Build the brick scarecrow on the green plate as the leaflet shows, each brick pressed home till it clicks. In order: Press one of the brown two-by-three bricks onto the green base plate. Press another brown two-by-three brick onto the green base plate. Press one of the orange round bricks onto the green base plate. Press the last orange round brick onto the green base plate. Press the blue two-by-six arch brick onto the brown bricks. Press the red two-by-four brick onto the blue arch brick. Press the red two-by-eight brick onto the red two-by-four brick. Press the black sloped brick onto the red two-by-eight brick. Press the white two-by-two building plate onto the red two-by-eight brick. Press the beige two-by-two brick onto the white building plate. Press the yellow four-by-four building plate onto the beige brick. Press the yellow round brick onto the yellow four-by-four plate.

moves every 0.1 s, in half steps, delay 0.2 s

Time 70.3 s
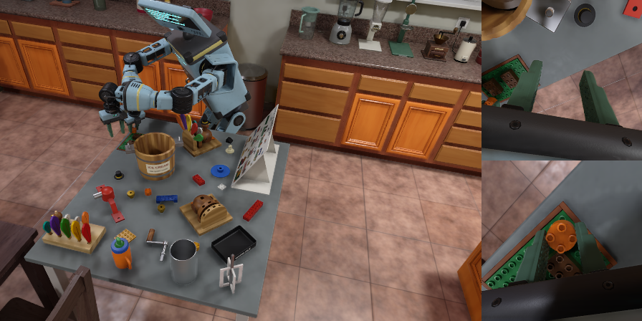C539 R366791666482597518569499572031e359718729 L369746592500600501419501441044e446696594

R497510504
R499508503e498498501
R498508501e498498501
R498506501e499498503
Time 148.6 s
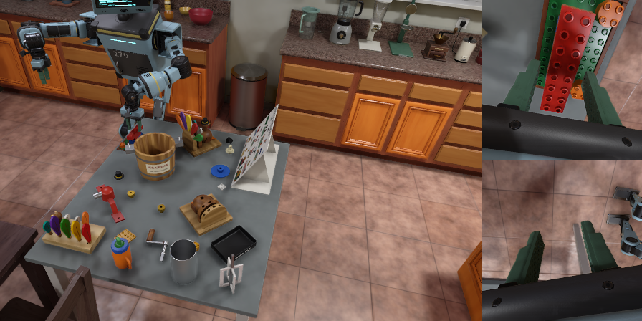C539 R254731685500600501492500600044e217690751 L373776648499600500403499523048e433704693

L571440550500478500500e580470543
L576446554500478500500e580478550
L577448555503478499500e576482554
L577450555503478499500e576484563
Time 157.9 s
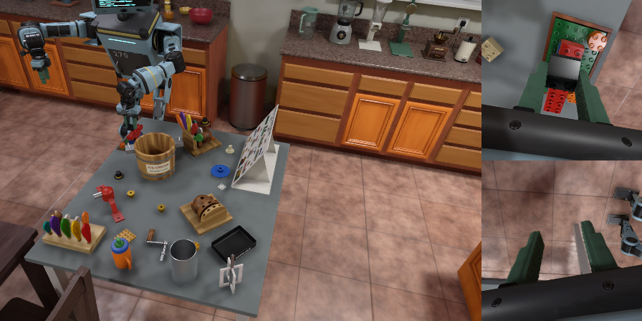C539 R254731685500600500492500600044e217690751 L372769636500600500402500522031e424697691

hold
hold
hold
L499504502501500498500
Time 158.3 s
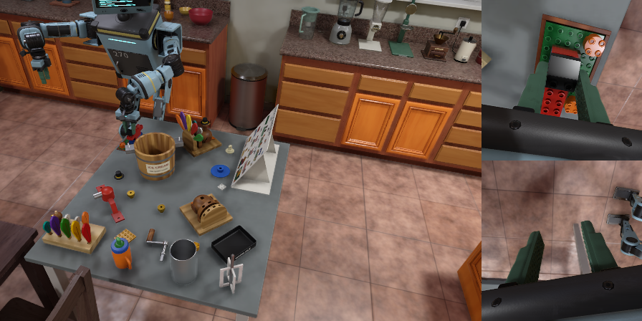C539 R254731685500600500492500600044e217690751 L370775636499600499403499524031e423701690

L500510504
L500512504
L501510503
L499508502
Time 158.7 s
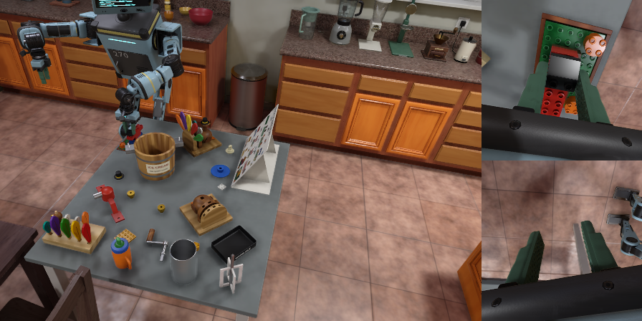C539 R254731685500600500492500600044e217690751 L370776637500600500403500524031e422701690

L499510502
hold
hold
L500504500
L500498500
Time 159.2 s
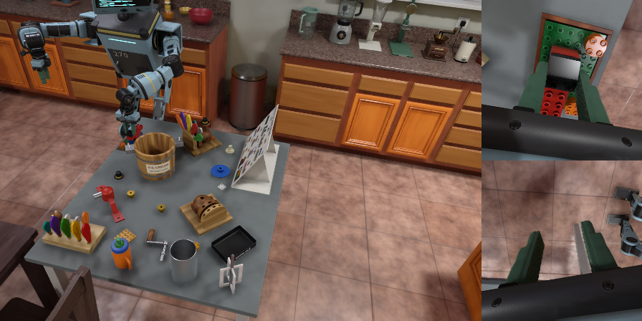C539 R254731685500600500492500600044e217690751 L370777637500600499403500524031e423702690

L500496500500502500500
L502496501
L501502503
L500506500
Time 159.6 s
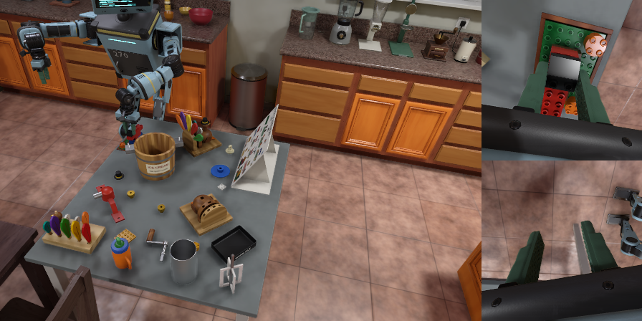C539 R254731685500600501492500600044e217690751 L370776637500600500403500525031e423701690

L500508500
L500508500
L500508500
hold
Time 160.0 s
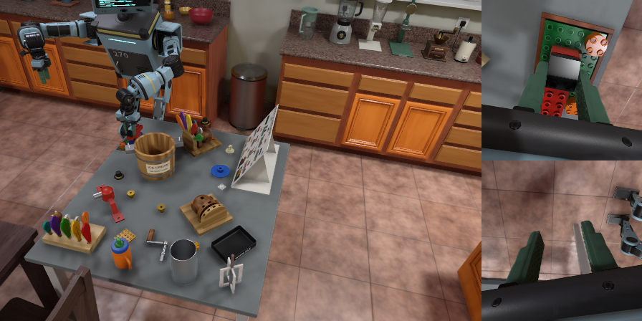C539 R254731685500600500492500600044e217690751 L370777637500600500403500525031e423702690

hold
L500510500
L500512500
L500512500
L500512500
hold
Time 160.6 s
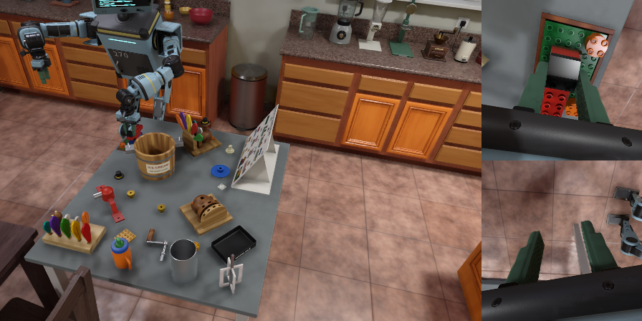C539 R254731685500600500492500600044e217690751 L370778637500600500403500525031e423702690

hold
L500508500
L500504500
L500500500
L500498500
hold
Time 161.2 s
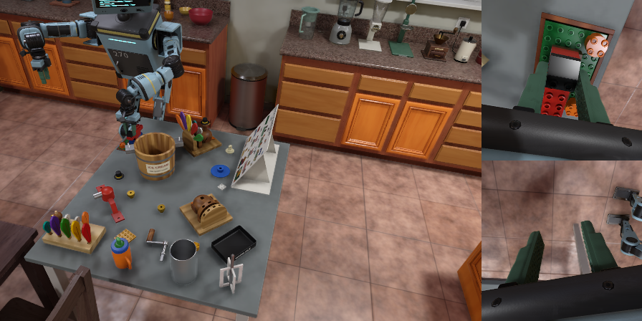C539 R254731685500600500492500600044e217690751 L370778637500600500403500525031e423702690

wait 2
L500498500
hold
L502498501
hold
L500498500
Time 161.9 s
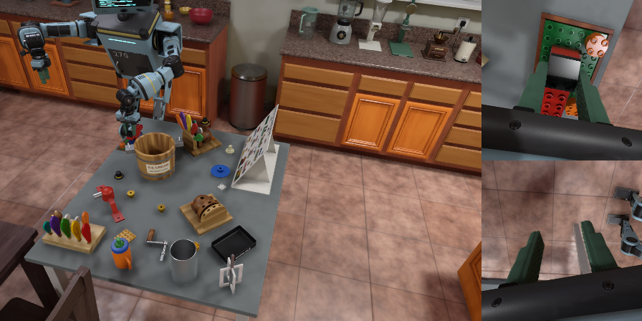C539 R254731685500600500492500600044e217690751 L370778637500600500403500525031e423702690

hold
hold
L500502500
L500502500500500500513
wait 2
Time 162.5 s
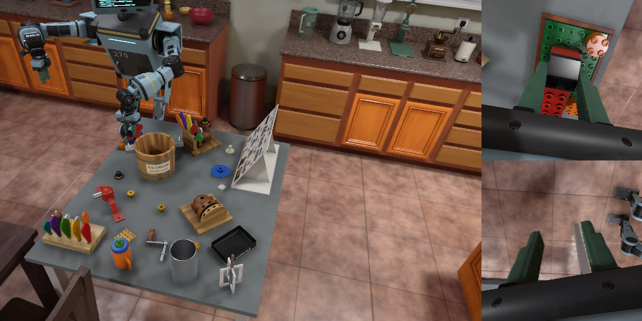C539 R254731685500600500492500600044e217690751 L370777637500600500403500525032e423702690

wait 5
L500502500
hold
hold
hold
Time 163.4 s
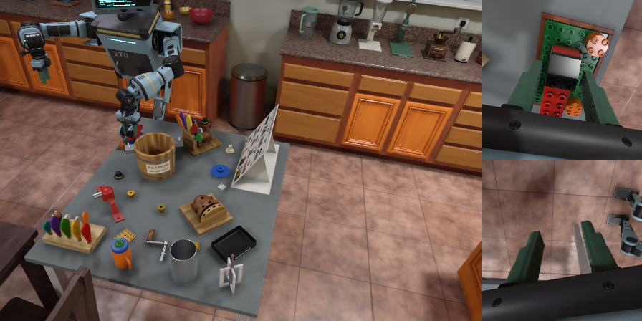C539 R254731685500600500492500600044e217690751 L370778637500600500403500525044e423702690

R489504500500506500504 L500484500
R476508502500512500500 L500466500e506476502
R461514502500518500500 L501442503e508464501
R450518502500522500500 L502426505e513458505
R446520501500526500500 L504414506
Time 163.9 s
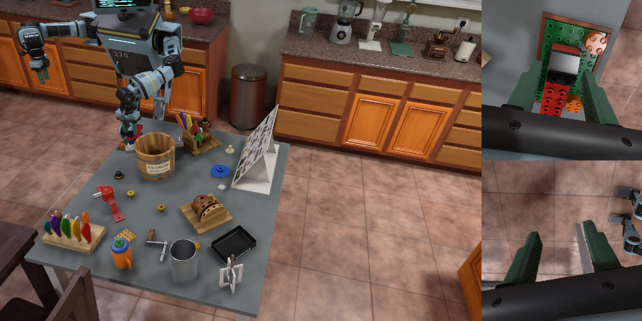C539 R252732685500600500496500600048e216690752 L370774637500600499403500525044e424700690

R446518501500526500500 L506410507
R457516501500520500500 L507410509
R470510501500514500500 L506408507501500498500
R487506501 L505414508e502458507
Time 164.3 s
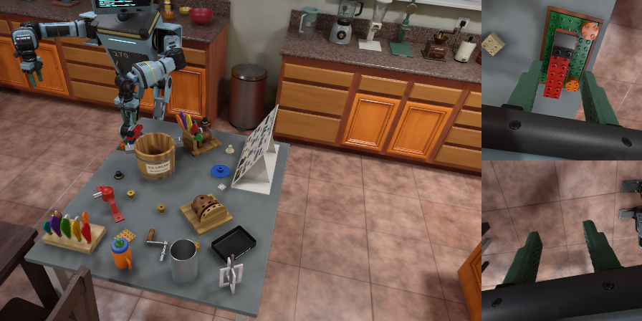C539 R241736685500600501515499599048e213693756 L371756638500600499403500525044e427691692

L505422508e505458510
R500500500 L506440507
L505458504
L502478501
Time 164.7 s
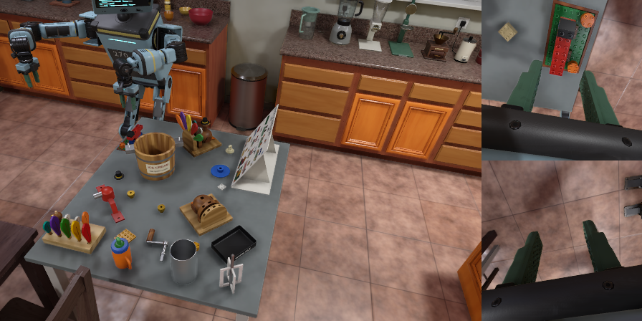C539 R237737685501600501521499598048e212693757 L373737640500600499403501525044e428682694

hold
hold
hold
E493500
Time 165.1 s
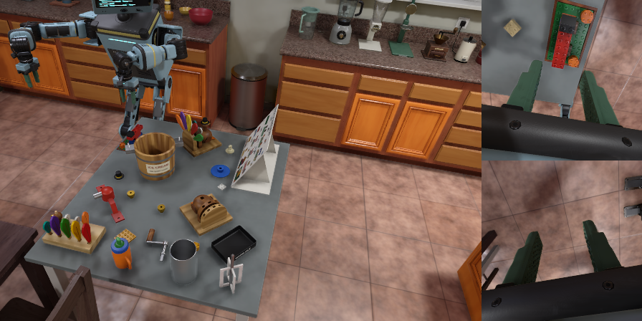C539 R236737685500600501521499598048e212693757 L373732640501600500403501525044e429680694

E472500
E442500
E409500
E381500
E361500
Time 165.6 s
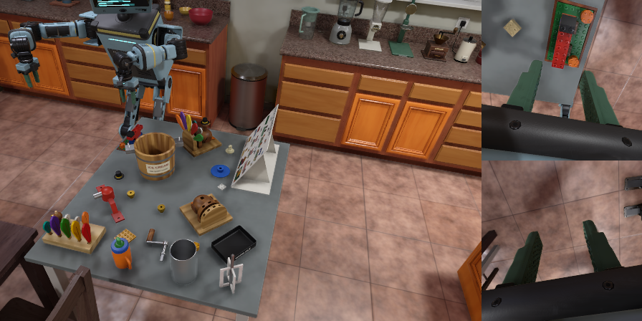C539 R237737685500600501521499598048e212693757 L373732640501600500403501525044e428680694

E353500
E356500
E371500
E397500
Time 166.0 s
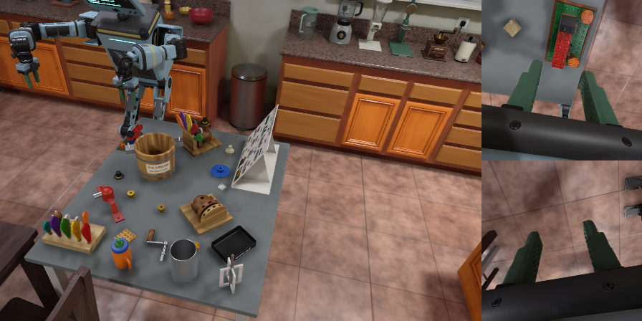C539 R237737685500600501521499598048e212693757 L373732640501600500403501525044e428680694

E431500
hold
hold
hold
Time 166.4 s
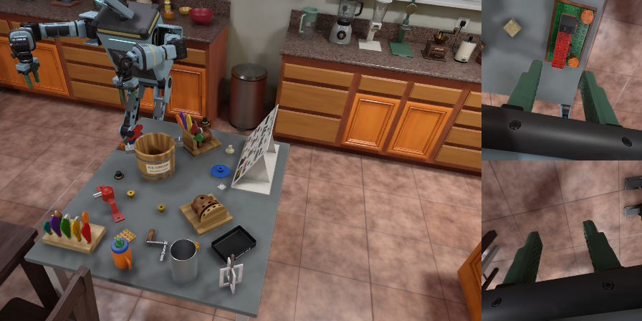C539 R237737685500600501521499598048e212693757 L373732640501600500403501525044e428680694

hold
hold
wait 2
B500499503
B501494510
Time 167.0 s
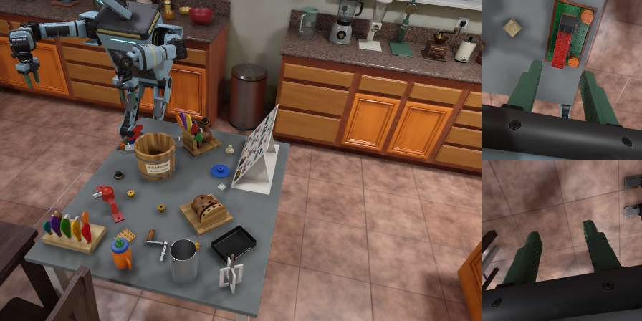C539 R237737685500600501521499598048e212693757 L373732640501600500403501525044e428680694

B502487521
B503480532
B504475542
B505471549
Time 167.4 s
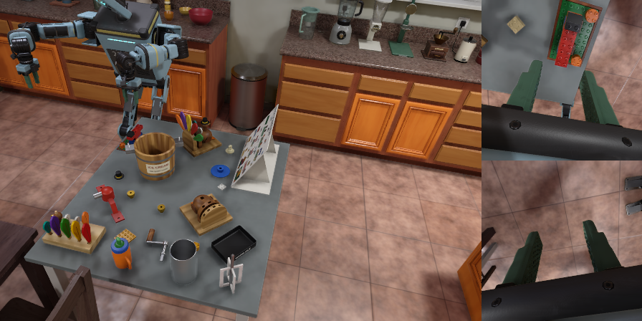C539 R238737680500600501516499599048e211693753 L377732642500600500402500520044e429680697

B506468554
B507467556
B507467555
B506468552
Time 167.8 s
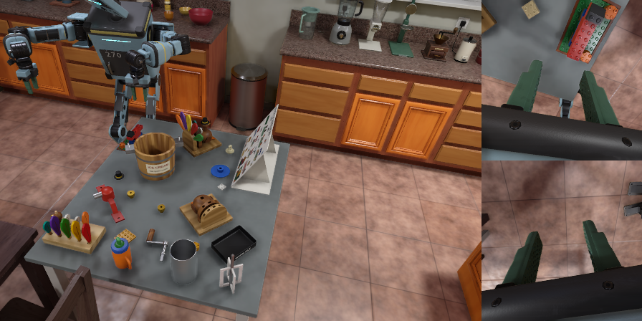C539 R245737666500600501501499600048e207693735 L387732649501600500400501505044e431680710

B505471548
B504476542
B503481532
B502487522
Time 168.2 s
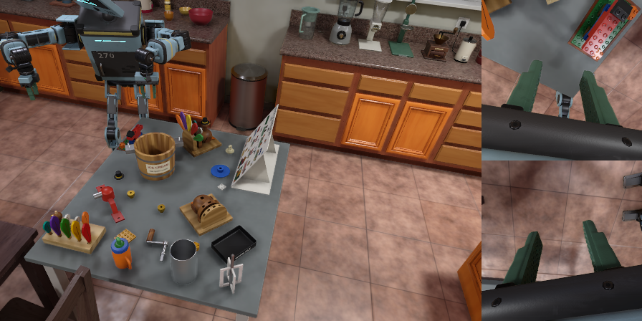C539 R253737652500600501486499599048e205693713 L396732657501600500401501490044e430680725

B501494511
hold
hold
hold
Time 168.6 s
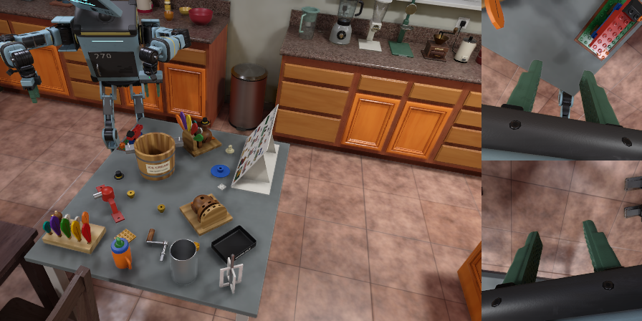C539 R256737647500600501480499598048e205693703 L399732660501600500401501484044e429680732

hold
hold
B500499501
B501498503
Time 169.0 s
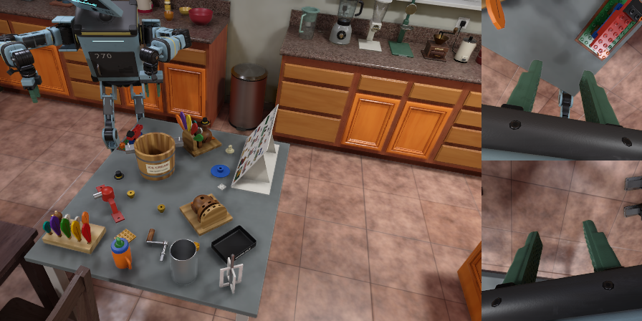C539 R257737647500600501480499598048e205693704 L400732660501600500401501484044e429680732

B502496506
B503494509
B504492511
B504490514
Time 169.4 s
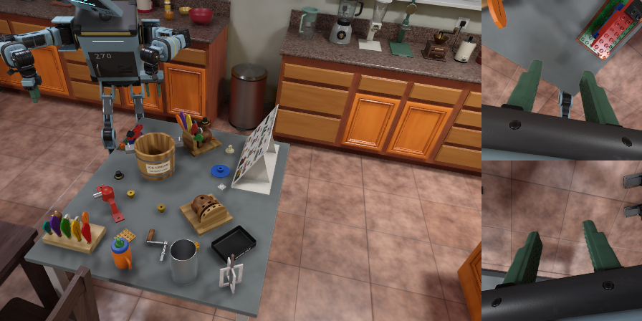C539 R258737646500600501479499598048e205693702 L401732661501600500401501483044e429680732

B505488517
B506486519
B507484522
B508483525
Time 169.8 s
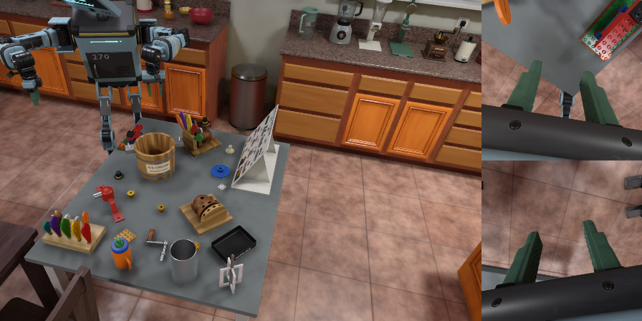C539 R260737641500600501474499597048e206693695 L402732662501600500402501479044e428680735

B509481527
B510479529
B510478532
B511477534
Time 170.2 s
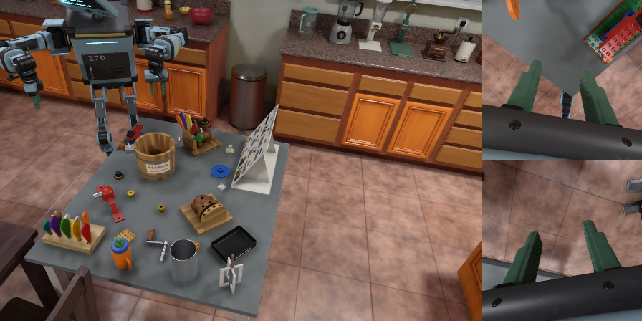C539 R266737632500600501467499594048e207693683 L406732664501600500404501471044e426680738

B512475536
B513473538
B513471540
B514470542
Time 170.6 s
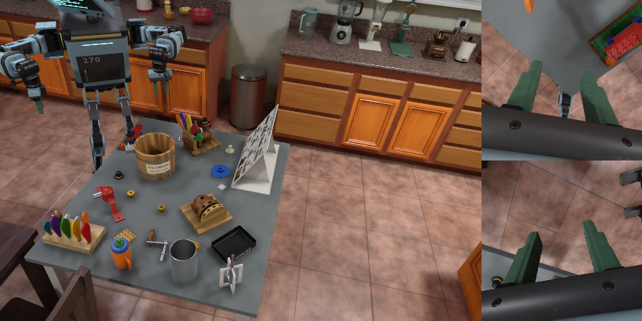C539 R274737621500600501457499590048e210693666 L410732668501600500408501461044e422680744

B515469544
B516468546
B516468547
B516467549
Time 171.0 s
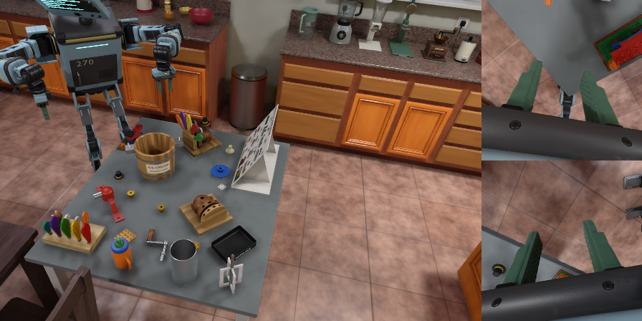C539 R286737609500600501446499584048e216693645 L414732673501600500414501449044e416680749

B517465550
B517464551
B518463552
B518463554
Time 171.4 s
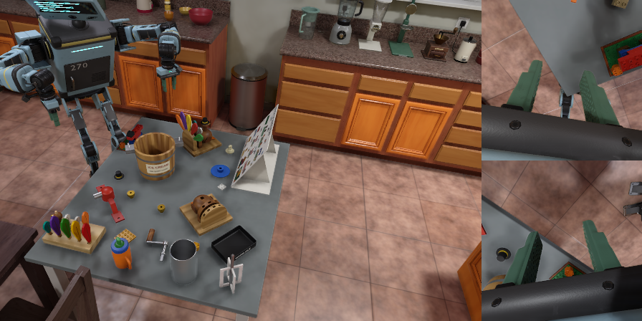C539 R301737597500600501434499575048e227693623 L418732680501600500422501437044e409680756

B519462555
B519462555
B519461555
B519461556
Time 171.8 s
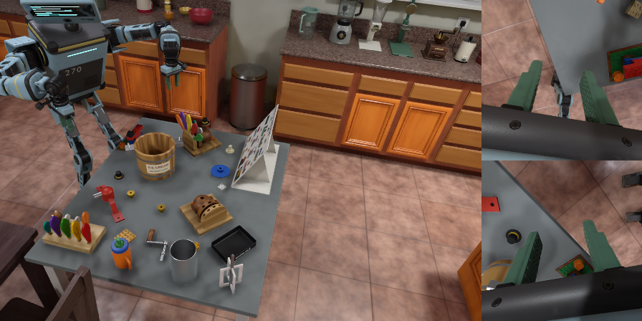C539 R320737586500600501422499563048e242693600 L422732688501600500434501425044e400680761

B519461557
B520461557
B520460557
B519460557
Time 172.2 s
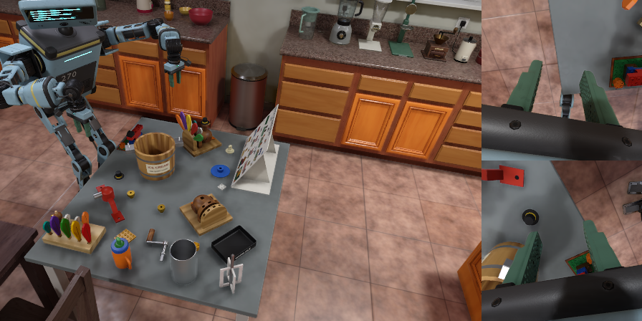C539 R341737579499600501413499548048e262693579 L424732696500600500448501415044e390680765

B519461557
B519461556
B519461555
B519461555
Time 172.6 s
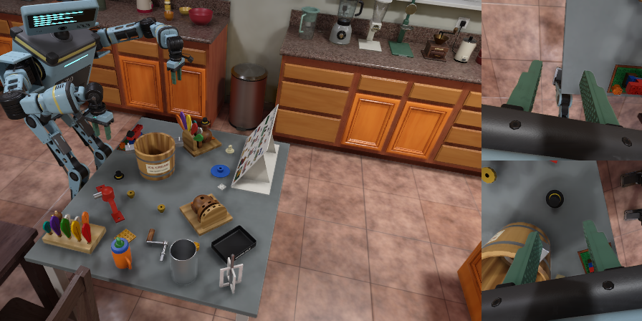C539 R363737575499600501405499533048e285693562 L424732705500600500463501407044e379680767

B519462555
B519463554
B518464553
B517464551
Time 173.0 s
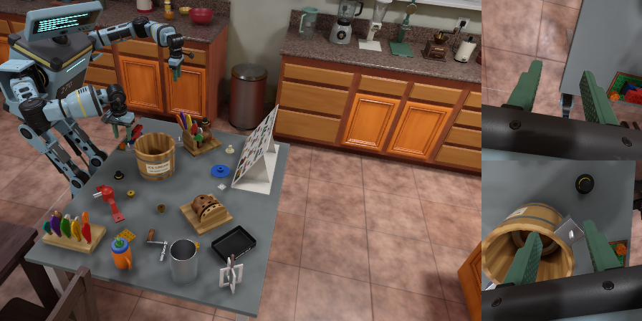C539 R385737575499600501401499516048e311693549 L424732714500600501480501402044e369680767

B517465550
B517466549
B516467548
B515468546
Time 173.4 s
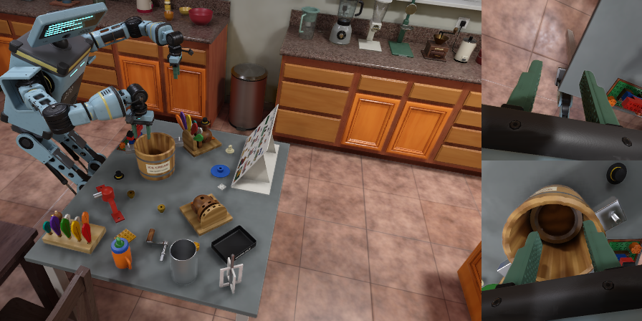C539 R405737579499600500400499501048e336693541 L422732721500600501495501400044e359680765

B515469544
B514470542
B514471541
B513473539
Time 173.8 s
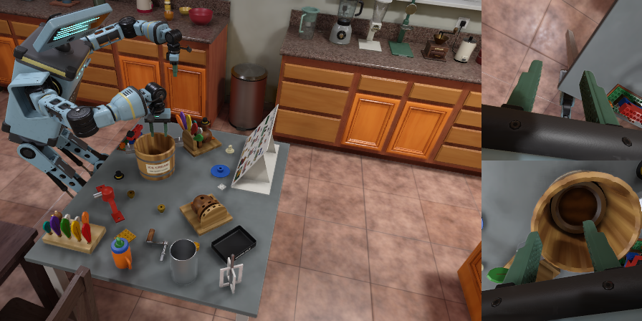C539 R422737584499600500401499487048e360693537 L419732728500600501509501400044e351680763

B512475536
B511476534
B510477532
B510479530
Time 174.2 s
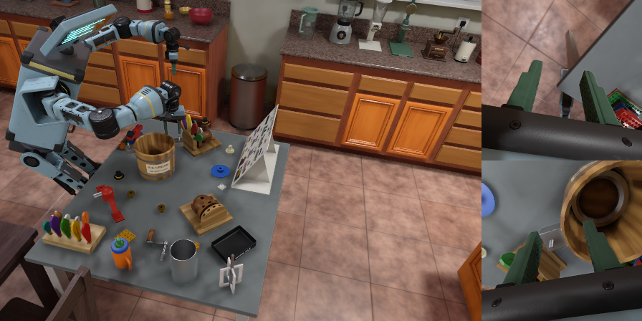C539 R436737591499600500403499475048e380693537 L416732733500600501521501402044e344680760

B509481528
B508483525
B507484522
B506486520
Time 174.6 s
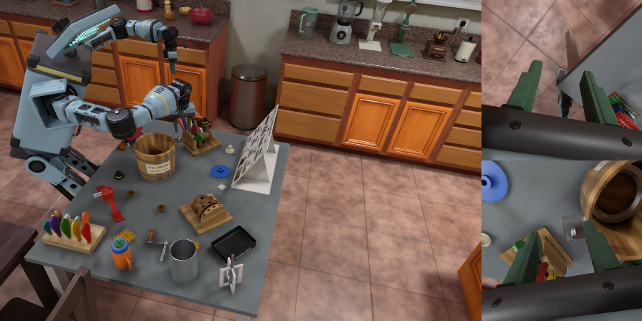C539 R446737597499600500406499467048e395693538 L413732737500600501529501404044e339680757

B505488517
B505490514
B504491512
B503493509
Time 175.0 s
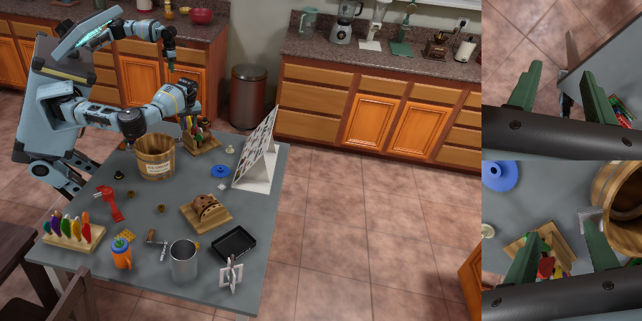C539 R452737601499600500408499461048e406693540 L411732739500600501535501406044e335680754

B502496506
B501498504
hold
hold
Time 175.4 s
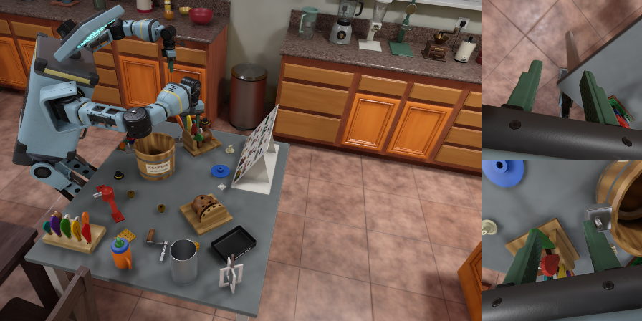C539 R455737603499600500409499459048e410693541 L410732740500600501537501407044e334680753

hold
hold
B506497505
B516493513
B522490517
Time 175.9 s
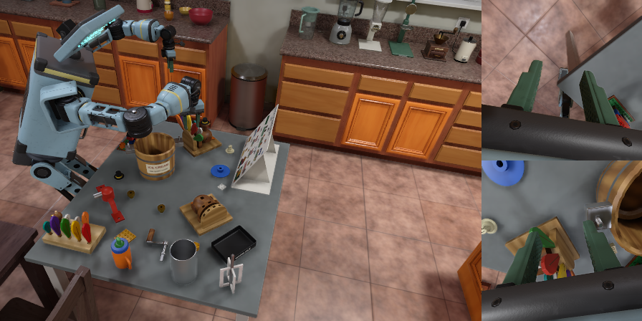C539 R455737604499600500409499459048e411693541 L410732740500600501537501407044e334680753

B518491514
hold
hold
hold
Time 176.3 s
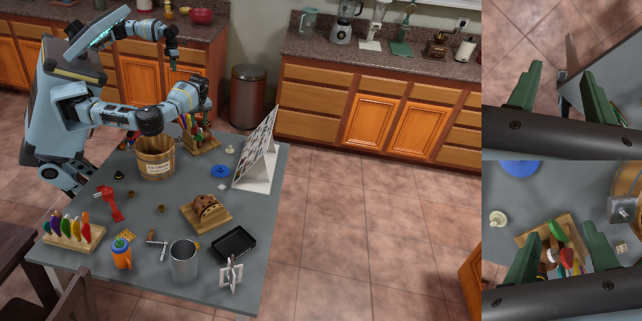C539 R465738610499600500411499455048e422693546 L414732745499600501541501409044e337680754

hold
hold
hold
hold
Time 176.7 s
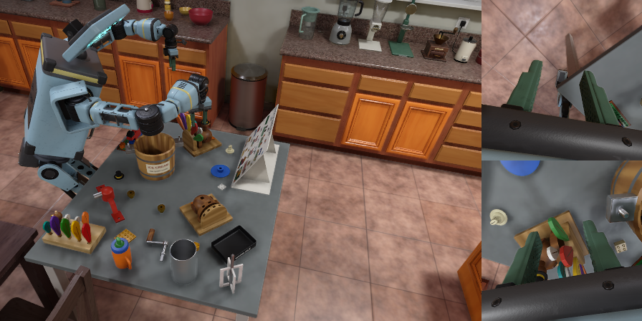C539 R463737610499600500411500455048e422693546 L413731745500600501541501409044e337680754

hold
hold
hold
R507508491500506500500
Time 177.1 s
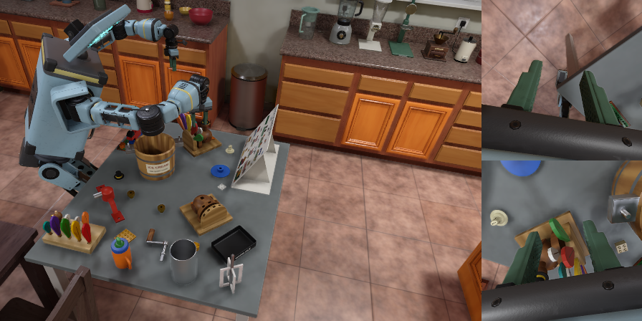C539 R463737610499600500411499455048e422693546 L413732745500600501541501409044e337680754

R515518479500514500500
R523530466500522500500
R532538458500528500500
R535544454500532500500
